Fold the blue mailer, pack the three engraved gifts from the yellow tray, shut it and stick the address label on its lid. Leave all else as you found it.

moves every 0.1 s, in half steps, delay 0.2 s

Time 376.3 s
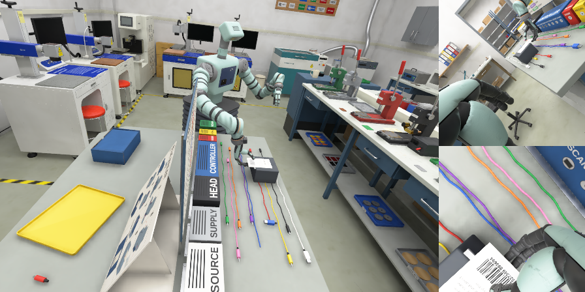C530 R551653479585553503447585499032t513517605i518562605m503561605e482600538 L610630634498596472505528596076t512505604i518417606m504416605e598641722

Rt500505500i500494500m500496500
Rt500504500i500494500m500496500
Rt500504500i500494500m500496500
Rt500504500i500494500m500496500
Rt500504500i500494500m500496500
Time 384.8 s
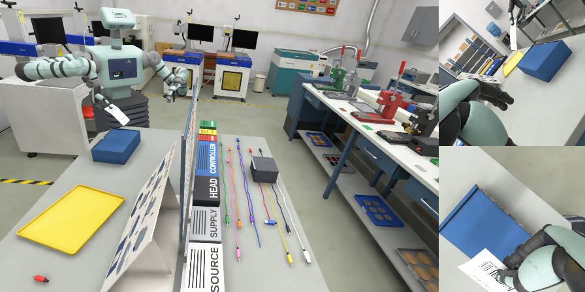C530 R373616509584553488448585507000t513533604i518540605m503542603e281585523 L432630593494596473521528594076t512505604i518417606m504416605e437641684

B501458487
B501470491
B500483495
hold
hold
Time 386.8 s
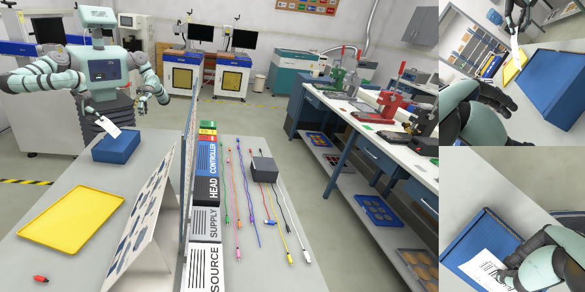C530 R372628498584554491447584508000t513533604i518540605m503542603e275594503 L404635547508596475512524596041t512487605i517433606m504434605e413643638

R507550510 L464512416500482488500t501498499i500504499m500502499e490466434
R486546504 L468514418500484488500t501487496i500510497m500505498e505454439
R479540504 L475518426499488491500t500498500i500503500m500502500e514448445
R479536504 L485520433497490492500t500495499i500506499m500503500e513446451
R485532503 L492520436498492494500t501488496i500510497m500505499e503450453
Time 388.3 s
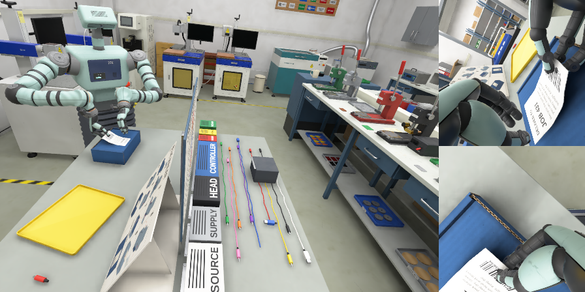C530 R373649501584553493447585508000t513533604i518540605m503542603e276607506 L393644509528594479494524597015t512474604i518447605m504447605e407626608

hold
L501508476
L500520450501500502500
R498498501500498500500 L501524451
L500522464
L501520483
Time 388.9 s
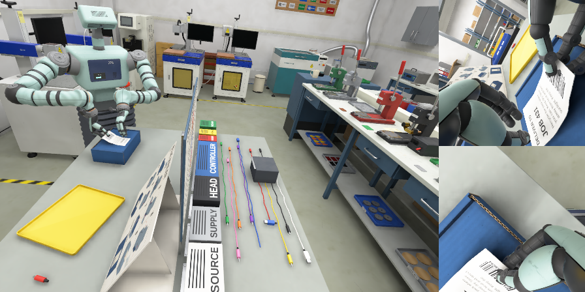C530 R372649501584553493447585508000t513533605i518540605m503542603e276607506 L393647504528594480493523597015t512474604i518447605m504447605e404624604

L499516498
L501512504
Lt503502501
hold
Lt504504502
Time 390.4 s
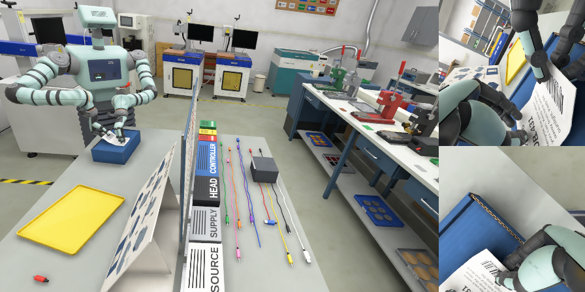C530 R372648501585553494447585508000t513531605i518542605m503544603e276606505 L392651499528594480494523597012t511472604i518447605m504447605e401622600

R502496499t500488499i501525497m500514502
R502494499i500523494m500511501 Lt508510502
R501494502t500496500i500512498m500505501
R501494502i499500502 Lt508510502
Ri500494503m500501500 Lt508510502
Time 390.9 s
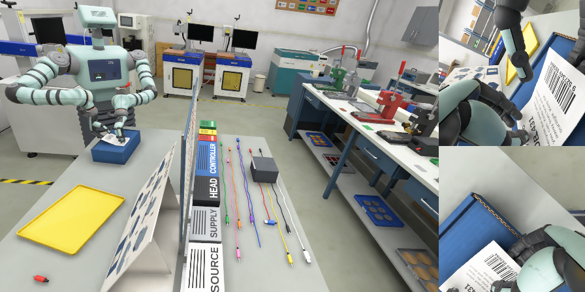C530 R373647501585553494447585508029t513519604i518563603m503559605e277606505 L393651498528594480494523597013t512473604i518447605m504447605e401622600

R501494502 Lt508511502
R501494502i500496501
R503494501
hold
Lt508512503
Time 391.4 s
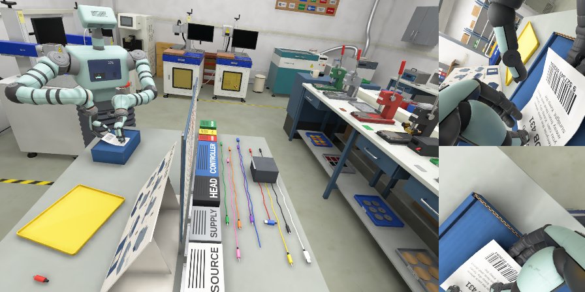C530 R373647501585553494447585508030t513518604i518562605m503561605e277605505 L393651498528594480494523597014t512473604i518447605m504447605e401622600

hold
hold
Lt509513502
hold
hold
Lt509514501
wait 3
R501498502
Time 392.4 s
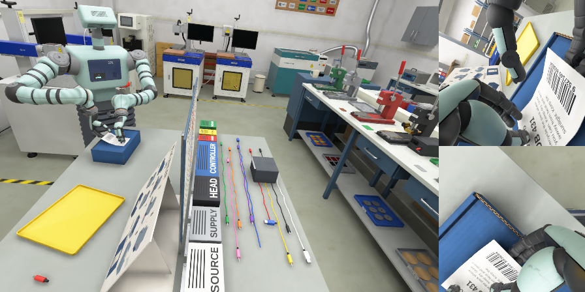C530 R373646501585553494447585508030t513518604i518561606m503561605e277605505 L393651498528594480494523597014t513474604i518447605m504447605e401622600

Lt509514502
R493498500
R478496500
R469496501
R468496502 Lt508515502
R462484494 L499504506
R452460481 L495492511
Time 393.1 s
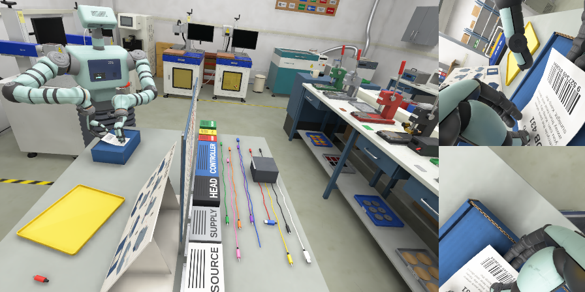C530 R369646501585553493448585508030t513518604i518561606m503561605e273605505 L393651498528594480494523597014t513474604i518447605m504447605e401622600

R447442470 L482488509
R451432463 L466492503
R457426456 L459498496t502503501
R462426453 L464502493t496493500
R473442463 L476504497t495490500
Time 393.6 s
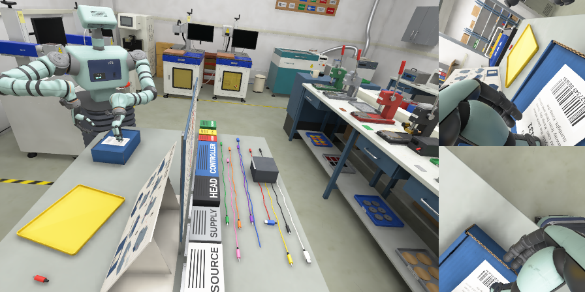C530 R356635494585553494447585508030t513518604i518561606m503561605e261595506 L389650499528594480494523597028t520487606i518447605m504447605e400623600

R489472483 L490504499t497489499
R498492497500502500500 Lt497490498
Lt498492498
R502498503
Lt499499500
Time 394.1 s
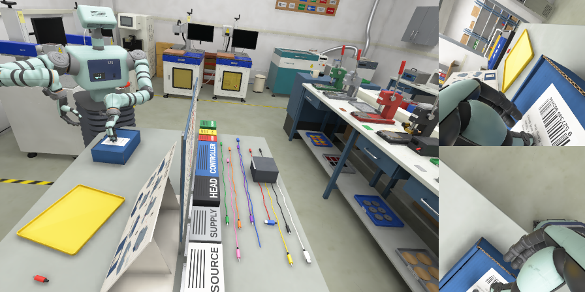C530 R350624486585553493448585508030t513518604i518560606m503561605e256588507 L383651497528594480493523597018t514477606i518447605m504447605e396622598

Lt500501500
L499494506t500502500
hold
hold
L502496503
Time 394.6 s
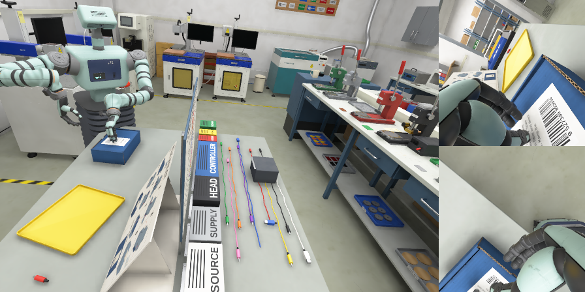C530 R350624486585553493448585508030t513518604i518560606m503561605e256588507 L383650498528594480493523597015t513474604i518447605m504447605e396623598

hold
L501498504
L499508503499498498500
L501516502
hold
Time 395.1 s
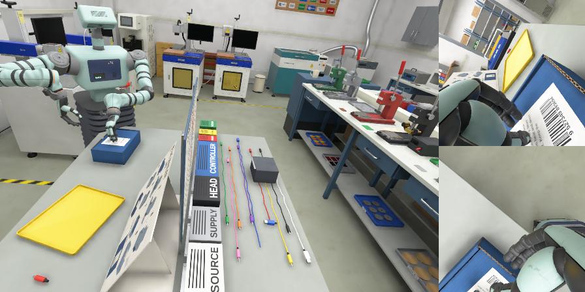C530 R350624486585553493448585508030t513518604i518560606m503561605e256588507 L383651498528594480493523597015t513475604i518447605m504447605e396623599

L501510502
hold
L504508499
Lt503503502
Lt504503502
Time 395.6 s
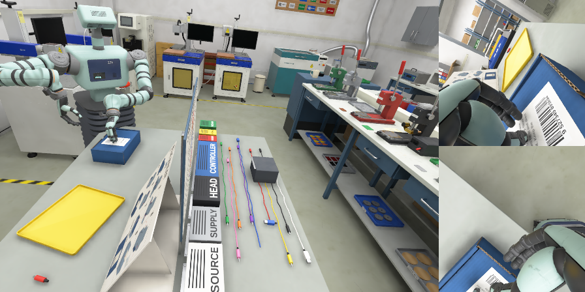C530 R350624487585553493448585508030t513518604i518560606m503561605e257588507 L383652498529594480493523597013t511472603i518447605m504447605e395623598

L503506501t504504502
L491496501e501494497
L477486501t504505501e502484492
L459488503t504504501e498478487
L448496505t500500499e495478484
R497494507 L466508506t498498499e495484489
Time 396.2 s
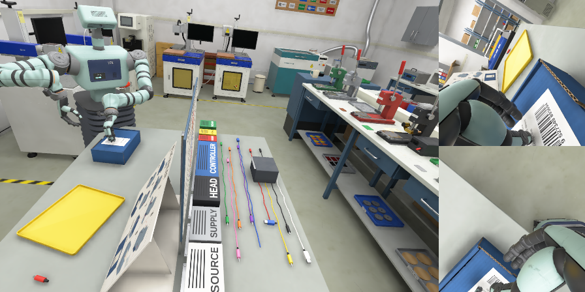C530 R351624486584553493447585509030t513518604i518560606m503561605e257588507 L380650497528594480493523597017t514476605i518447605m504447605e396621597

L489516505e499490496
L501514504
hold
hold
hold
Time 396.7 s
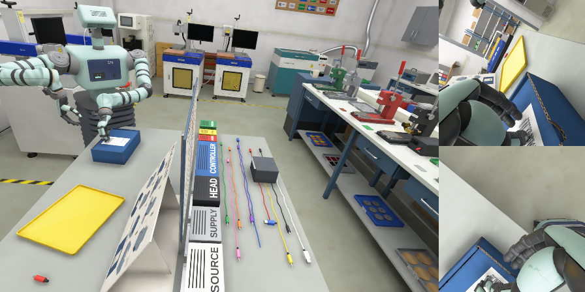C530 R350624487585553493448585508030t513518604i518560606m503561605e257588507 L373652498529594479493524597013t511472603i518447605m504447605e395618595

Lt502503502
Lt503503502
Rt500497500i500503499m500503500 L506504501t503508502i500496500m500496501
Rt500491500i500509499m500509500 L507480507498500501500t504515501i500491500m500491500
Rt500486500i500514500m500514500 L507452522498502504500t504524500i500486500m500486500
Rt500488500i500512500 L509440557496504508500t501521499i500483500m500485500
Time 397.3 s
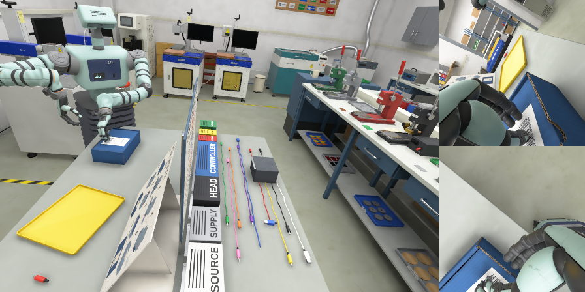C530 R350624486585553493448585508032t513517604i518562605m503562605e257588507 L373651498528594480493523597016t512474605i518445605m504445605e396618596

L510446592494506513500t499513499i500485500m500485500
L513452607494506516500t498505500e566530567
Ri500501500 L514456608495506515500t498501500
Rt500499500 L513458607495508515500
L514458605497508517500
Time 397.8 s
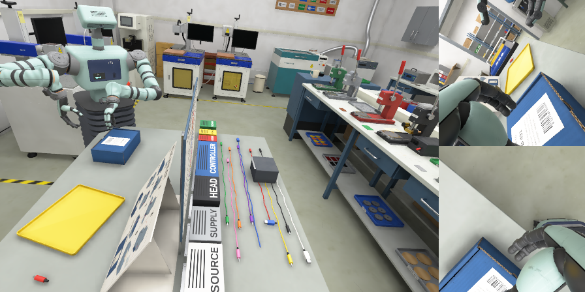C530 R350624486585553493448585508058t513504604i518575605m503575605e256588507 L376639515519595475494527596059t514497604i518425606m504426605e409623607

L514458605497506517500
L513462599495506515500
L507476565
hold
hold
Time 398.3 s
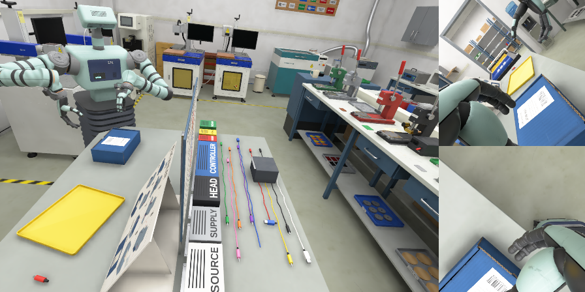C530 R350624486585553493448585508060t513503604i518576605m503575605e256588507 L379628543503595468497532595060t513497604i518424606m504424605e422629627

L500496500501500502500
hold
hold
hold
hold
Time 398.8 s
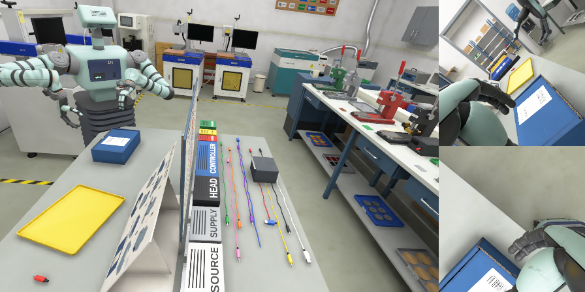C530 R350624486585553493448585508060t513503604i518576605m503575605e256588507 L379627545501595469496531595060t513497604i518424606m504424605e423629629

L499498503
R498496504
hold
hold
hold
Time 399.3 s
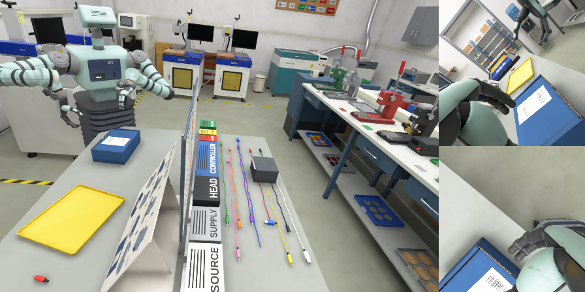C530 R350624486585553493448585508060t513503604i518576605m503575605e256588507 L379627545501595469496531595060t513497604i518424606m504424605e423629629

hold
hold
hold
hold
hold
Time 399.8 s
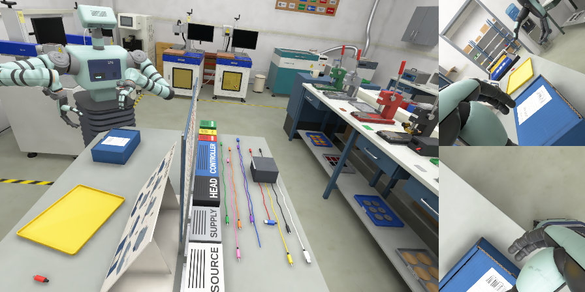C530 R350624487585553493448585508060t513503604i518576605m503575605e256588507 L379627545501595469496531595060t513497604i518424606m504424605e423629629

hold
hold
hold
hold
hold
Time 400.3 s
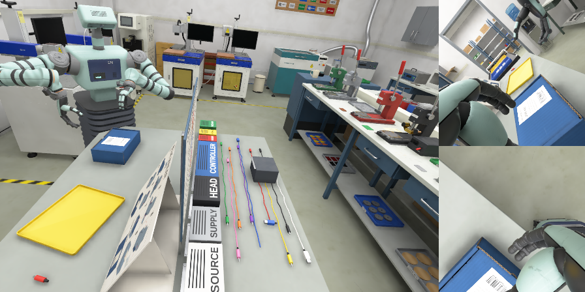C530 R350624487585553493448585508060t513503604i518576605m503575605e256588507 L379627545501595469496531595060t513497604i518424606m504424605e423629629

done
